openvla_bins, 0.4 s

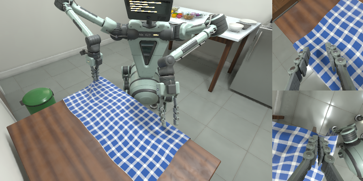R -249 -81 965, -13 71 69, 62 -49 61, 1. L 139 128 652, 7 100 5, -98 8 -18, 40. Camera 1339, 2 -77 -63

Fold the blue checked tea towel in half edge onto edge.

128 128 128 128 128 128 0 138 138 114 139 84 94 88
